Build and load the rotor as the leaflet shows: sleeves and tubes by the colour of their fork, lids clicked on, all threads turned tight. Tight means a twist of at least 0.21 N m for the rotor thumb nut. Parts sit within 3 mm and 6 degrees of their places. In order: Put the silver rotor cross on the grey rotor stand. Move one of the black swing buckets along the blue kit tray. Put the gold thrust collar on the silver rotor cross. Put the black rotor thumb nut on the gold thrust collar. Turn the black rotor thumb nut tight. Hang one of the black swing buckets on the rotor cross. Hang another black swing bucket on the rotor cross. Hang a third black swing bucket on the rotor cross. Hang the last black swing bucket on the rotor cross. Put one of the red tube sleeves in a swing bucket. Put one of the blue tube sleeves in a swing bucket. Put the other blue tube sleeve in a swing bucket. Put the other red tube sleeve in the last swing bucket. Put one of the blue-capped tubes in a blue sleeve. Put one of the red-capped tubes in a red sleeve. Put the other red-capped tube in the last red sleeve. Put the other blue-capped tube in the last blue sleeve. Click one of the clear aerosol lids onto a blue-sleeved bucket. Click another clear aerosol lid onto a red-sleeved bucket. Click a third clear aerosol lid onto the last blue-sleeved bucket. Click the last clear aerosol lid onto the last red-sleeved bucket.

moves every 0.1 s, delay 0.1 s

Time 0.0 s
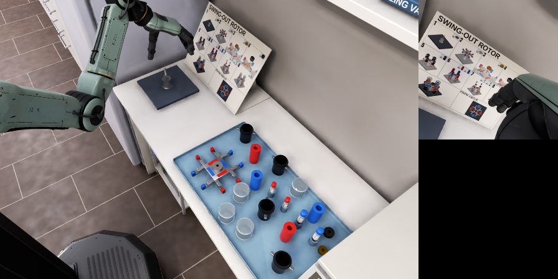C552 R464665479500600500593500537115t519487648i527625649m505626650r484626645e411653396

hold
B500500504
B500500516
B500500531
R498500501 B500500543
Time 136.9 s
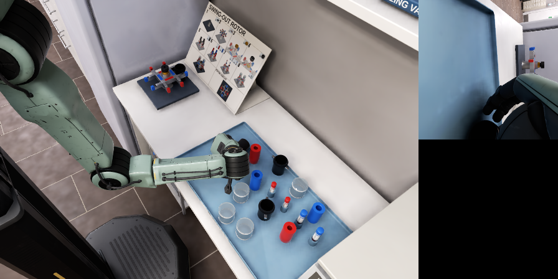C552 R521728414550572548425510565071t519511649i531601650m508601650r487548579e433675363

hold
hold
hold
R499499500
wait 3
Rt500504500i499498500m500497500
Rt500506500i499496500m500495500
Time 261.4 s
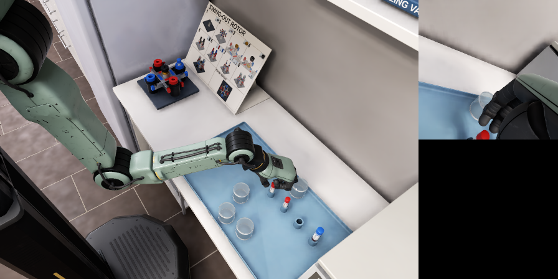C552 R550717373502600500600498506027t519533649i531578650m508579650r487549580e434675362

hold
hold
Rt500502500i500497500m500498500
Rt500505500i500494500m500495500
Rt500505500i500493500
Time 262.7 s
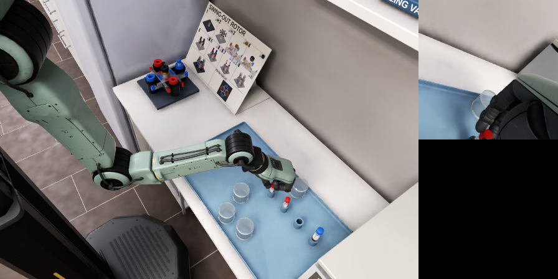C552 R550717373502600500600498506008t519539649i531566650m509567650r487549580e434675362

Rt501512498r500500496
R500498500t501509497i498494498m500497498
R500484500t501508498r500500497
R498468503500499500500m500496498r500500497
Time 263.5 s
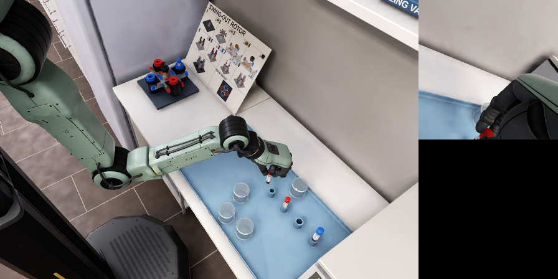C552 R542702383503600500599497516005t519542649i531566651m508568650r487549572e431675364

R464494551500486501500r500501497
R464494551501485501500r500501497
R464495550501485501500
R463495550501485501500
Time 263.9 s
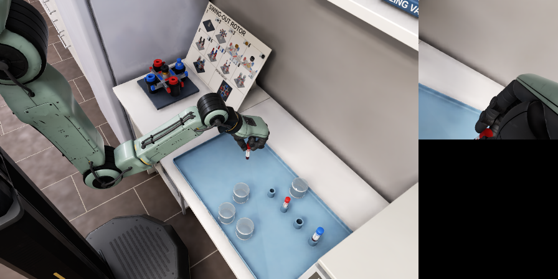C552 R526699405502600500593498537005t519542649i532565651m508568650r486551568e423676364

R463495551501485501500
R464495551501486500500
R464495551501486500500
R464495551500485501500
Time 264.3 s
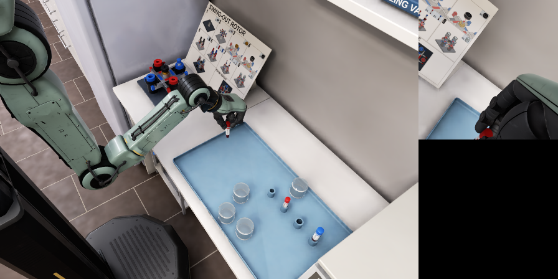C552 R512697425503600500584498554005t519542649i532565651m508568650r486551568e421676365

R464494551500485501500
R463495551501485501500
R463495551501485501500
R464494551501485501500
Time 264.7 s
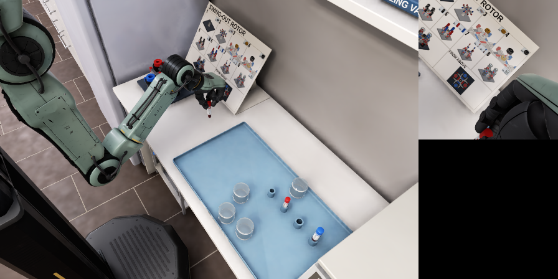C552 R496694447502600500570498571005t519542649i532565651m508568650r486551568e422676368

R464494551501485501500
R464495551501486501500
R464495551501486501500t502511497r500501500
R464494550501485501500
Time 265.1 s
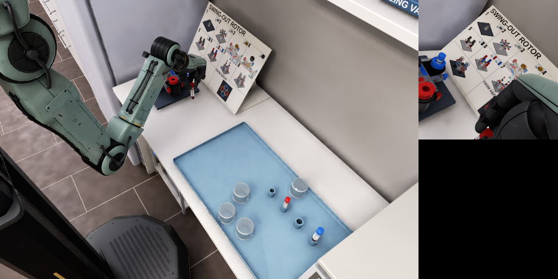C552 R478692472502600501551498586005t519542649i532565651m508568650r486551568e426674379

R465494548501486501500
R468496544501487501500
R477501533501490500500
R485505521501494500500
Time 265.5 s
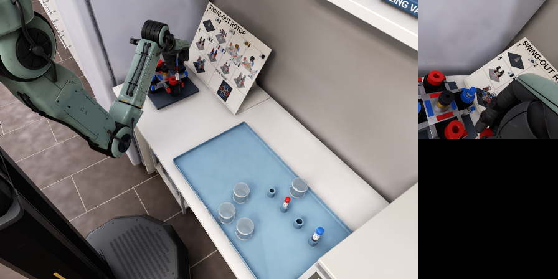C552 R465690490501600501534499594005t519542649i532565651m508568650r486552568e427672389

R493504509
R498501502
R500500500
hold
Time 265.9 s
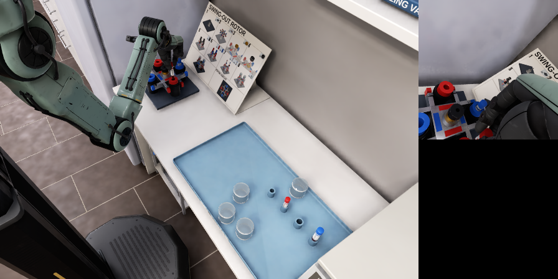C552 R461691495501600502529498596005t519542649i532565651m508568650r486552568e427671392

hold
R499501500503500500500
R499503500505500500500
R499511499
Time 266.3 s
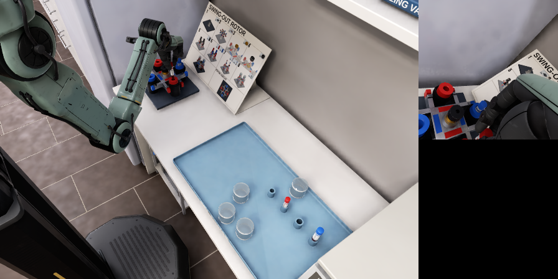C552 R460692495501600506530494595005t519542649i532565651m508568650r486552568e427672389

R500518500
R500524500
R500525500
R499521499
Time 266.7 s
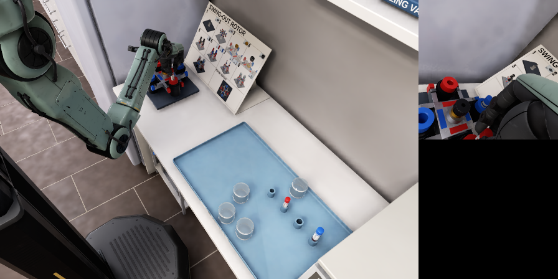C552 R460701495501600506529494595005t519542649i532565651m508568650r486552568e425673386

R499515499
R500509500
hold
R500500500
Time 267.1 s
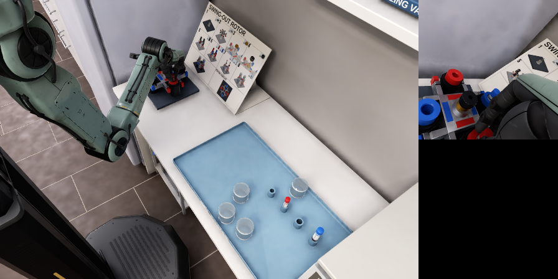C552 R460706495501600506529494595005t519543649i532565651m508568650r486552568e425673384

hold
Rt502508498i498495498m499496498
Rt501503499i499498499m500499499
Rt500499500i500501500m500501500
hold
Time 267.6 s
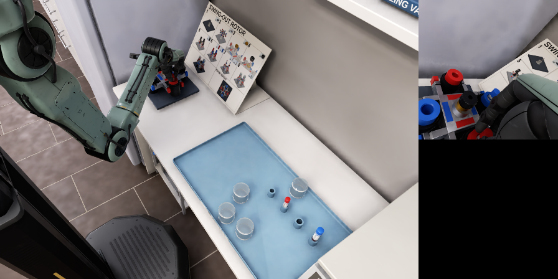C552 R460706495501600506530494595006t519542649i532566651m508568650r486552568e425673384

Rt500499500i500501500m500501500
Rt500499500m500501500
Rt500497500i500503500m500503500
Rt500494500i500508499m500507500r500499503
Rt500492500i499513499m500510500r500499506
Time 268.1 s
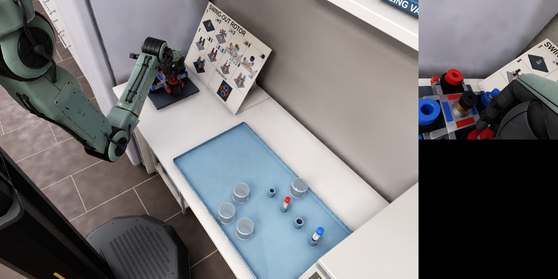C552 R460706495501600506530494595012t519539649i532569651m508572650r486552568e425673384

Rt500495500i499509500m500507500r500499506
Rm500502500r500499506
Rt501500500r500499505
Rr500498505
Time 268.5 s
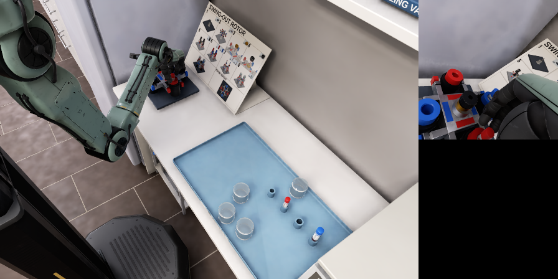C552 R460706495501600506530494595027t519533649i531579650m508579650r487550576e425673384

hold
R500499500
hold
R500498500
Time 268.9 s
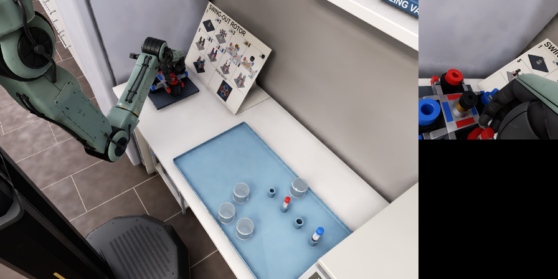C552 R460705495501600506530494595027t520533649i531579650m508579650r487548579e425673384

R500490500
R502481497
R510478486500503500500
R520482472500507500500
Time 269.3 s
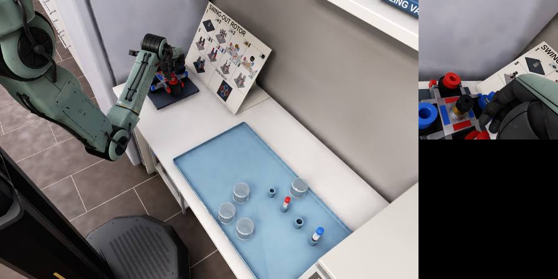C552 R461701495501600507530493595027t520533649i531579650m508579650r487548580e425673385

R529491459499510500500
R534499452499512500500
R536503449499513500500
R537504449499513500500
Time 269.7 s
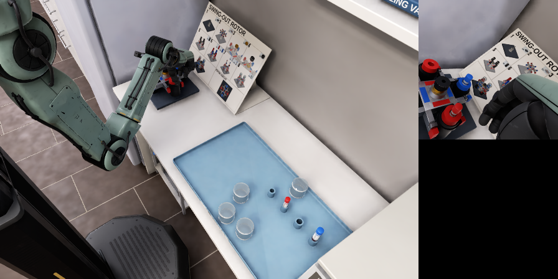C552 R474696475502600506545494589027t520533649i531579650m508579650r487548580e423675374

R537504449499513500500
R536504449498513500500
R536504449498514500500
R537504449499514499500
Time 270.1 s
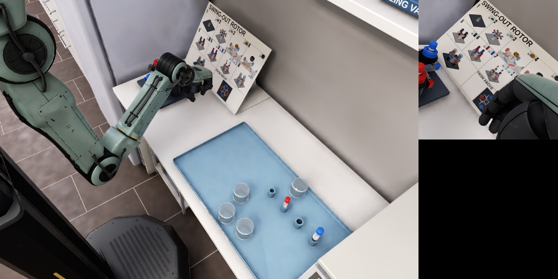C552 R489698456502600505560495580027t520533649i531579650m508579650r487548580e421676367

R537504448499513499500
R537504449498513500500
R537504449498513500500
R537504449498513499500
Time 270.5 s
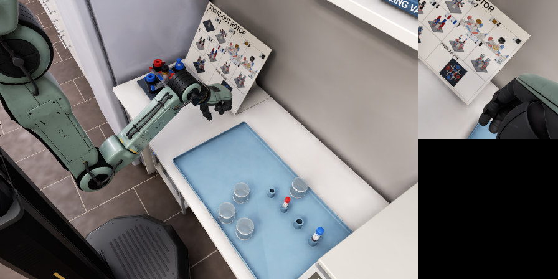C552 R505699433502600504575495566027t520533649i531579650m508579650r487548580e418676363

R537504449499513500500
R537503449499513500500
R537503449498514500500
R538504449498514499500
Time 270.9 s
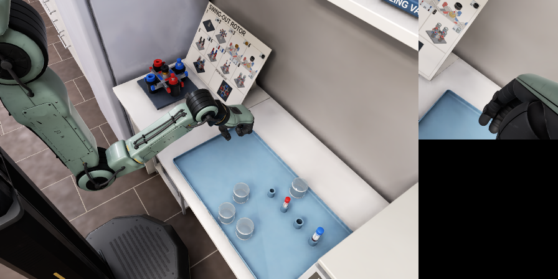C552 R524701408502600503588496548027t520533649i531579650m508579650r487548580e423676364

R537504449498513499500
R537503448499513500500
R538503448499513500500
R538504449498513500500
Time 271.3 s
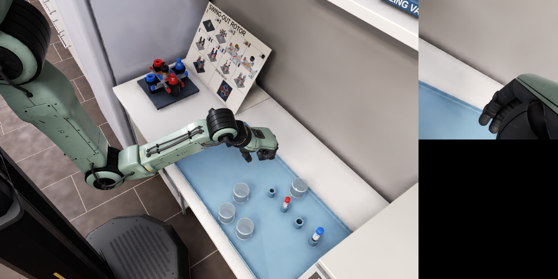C552 R538702388502600502595497532027t520533649i531579650m508579650r487548580e429675363

R536504451498513500500
R533503454499512500500
R526502463499510499500
R519501474499507499500
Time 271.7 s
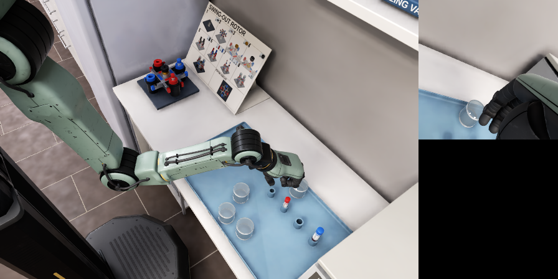C552 R554704367501600501599499514027t520533649i531579650m508579650r487548580e442673360

R510501486
hold
hold
hold
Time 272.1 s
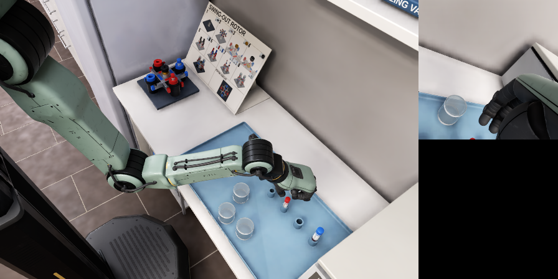C552 R559704359502600500600498507027t520533649i531579650m508579650r487548580e446672359

R501513500499501500500
R501527501499502500500
R500529501
R500523500
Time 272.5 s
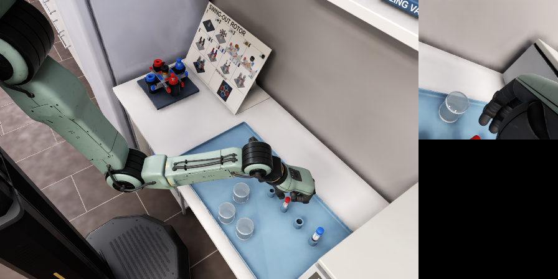C552 R559712360502600499600498506027t520533649i531579650m508579650r487548580e444672359

R499513500
R499504500
hold
hold
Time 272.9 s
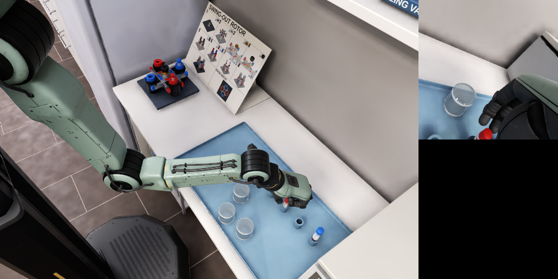C552 R559717360502600499600498506027t520533649i531579650m508579650r487548580e443673360

Rt500505500i500495500m500496500
Rt500506500i500493500m500495500
R500500500t500506500i500493500m500495500
Rt500506500i500493500m500495500
Rt500505500i500493500m500495500
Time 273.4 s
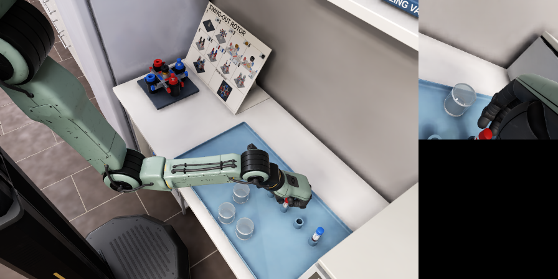C552 R559717360502600499600498506014t520539649i531572651m508574650r487548580e443673360

Rt500505500i500493500m500495500
Rt500501499i500498499m500495500
Rt500503499i499497499m500499500
Rt500507498i499495498m500499499r500500499
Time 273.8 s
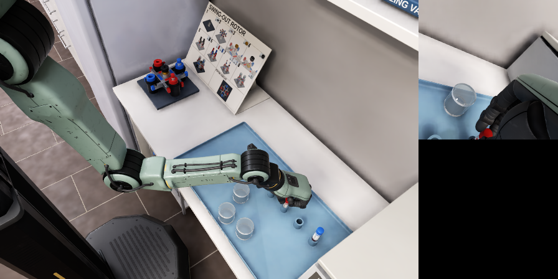C552 R559716360502600499600498506008t519541650i531567651m508569650r487548580e443673360

Rt501512497i499493498m500497498r500500497
R500491500t501510497r500500496
R500475500r500500496
R494466510500498500500r500500497
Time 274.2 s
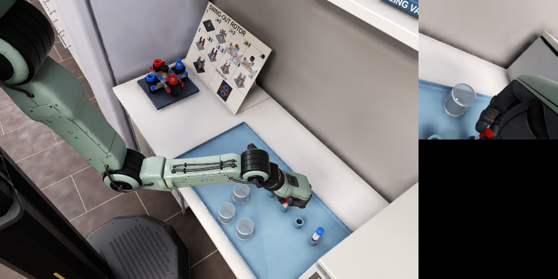C552 R559715360502600499600498506006t519543649i532566651m508569650r487548577e443673360

R482469527500494500500r500500497
R472478540500491501500t502510497i498494498m500496498r500501497
R467486547500489501500t502511497i498493498m500495498r500501497
R465491550500488501500t502512497r500501497
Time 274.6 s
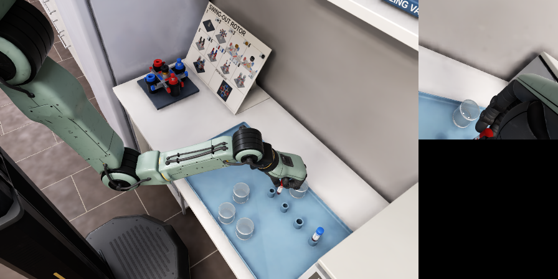C552 R550701372502600499599498516005t519543649i531566651m508569650r487549572e437674362

R464493551501487501500r500501497
R465494551501487501500
R465494551501488501500m499495497r500501498
R465494551501488500500
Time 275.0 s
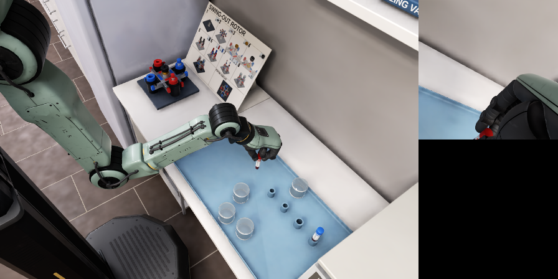C552 R536698392502600499595498532005t519543649i531566651m509569650r487550569e430675364

R464495551501487500500
R465495551501487501500
R465494551501487501500
R465494551501488501500
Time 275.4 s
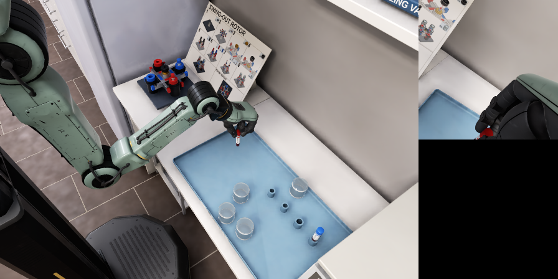C552 R518695417503600500586498551005t519543649i531566651m508569649r487551568e423676365

R465494551501488501500
R465494551501487501500
R465494551501487501500
R465494551501488501500
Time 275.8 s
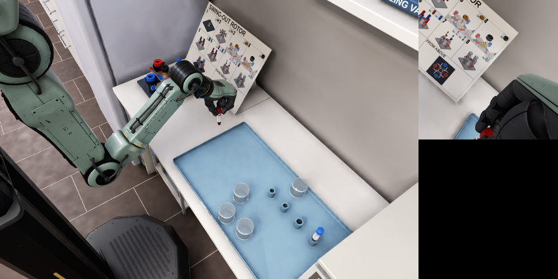C552 R503692439503600500575498566005t519543649i531566651m508569649r487551568e423676368

R465494551501488501500
R465493551501487501500
R464494551500487501500
R465494551501488500500
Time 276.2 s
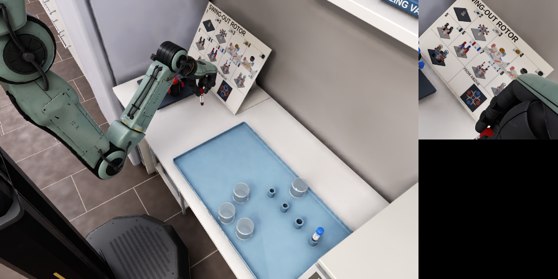C552 R487689461502600501562498579005t519543649i531566651m508569649r487551568e426675376

R465493551501488500500
R464493551501487501500
R464494552501487501500
R465494552501488501500
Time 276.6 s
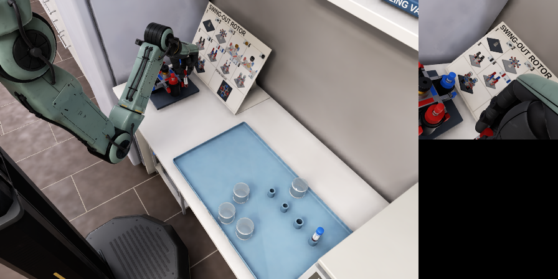C552 R471687483502600501546498589005t519543649i531566651m508569649r487551568e428672389

R465493551501488501500
R465494551501487500500
R465496551501487500500
R466499549501488501500
